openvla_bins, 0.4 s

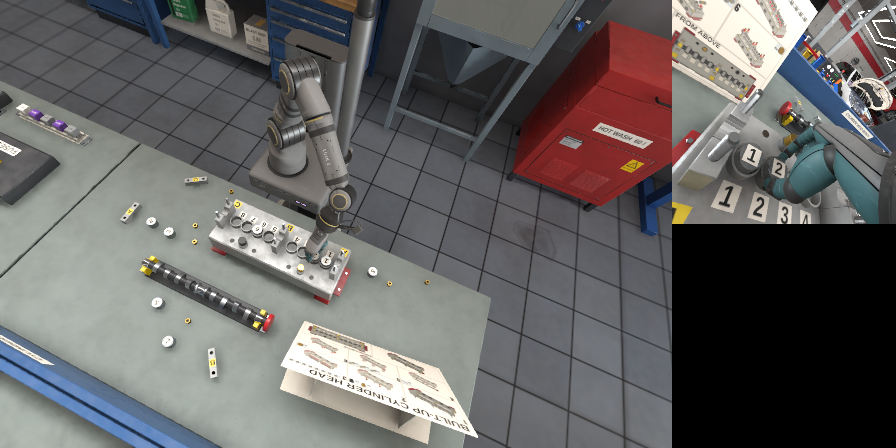R -64 94 947, -11 48 87, -67 61 -42, 15, tips 13 20 104, 13 58 105, 6 37 53. Base. Camera 990, 10 -48 -87

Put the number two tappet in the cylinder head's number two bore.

128 128 128 128 128 128 43 128 120 130 127 137 130 128 128 128 128 128 128
